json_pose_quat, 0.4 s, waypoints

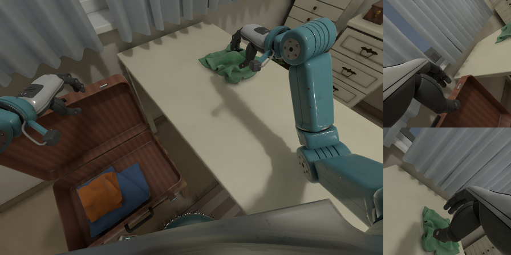R 596 -239 968, 40 7 -91, 90 15 41, 50, tips 15 14 124, 21 79 125, 4 79 125. L 517 249 943, 46 -10 -88, -86 19 -47, 44, tips 15 -17 124, 21 -76 126, 4 -76 125. Base. Head -10 58. Camera 164 -12 1279, 52 -9 -85, -17 -99 0
{"right": {"position": [0.596, -0.239, 0.968], "rotation": [0.134, 0.630, 0.748, 0.161], "gripper": 0.050, "thumb": [0.015, 0.014, 0.124], "index": [0.021, 0.079, 0.125], "middle": [0.004, 0.079, 0.125]}, "left": {"position": [0.517, 0.249, 0.943], "rotation": [0.151, -0.608, 0.756, -0.191], "gripper": 0.044, "thumb": [0.015, -0.017, 0.124], "index": [0.021, -0.076, 0.126], "middle": [0.004, -0.076, 0.125]}, "base": [0.000, 0.000, 0.000], "head": [-0.173, 1.012]}

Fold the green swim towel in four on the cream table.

{"right": {"position": [0.628, -0.250, 0.930], "rotation": [0.087, 0.789, 0.600, 0.095], "gripper": 0.049, "thumb": [0.015, 0.015, 0.124], "middle": [0.004, 0.078, 0.125]}, "left": {"position": [0.517, 0.248, 0.943], "rotation": [0.150, -0.607, 0.756, -0.191], "index": [0.022, -0.076, 0.125], "middle": [0.004, -0.077, 0.125]}, "head": [-0.173, 1.011]}
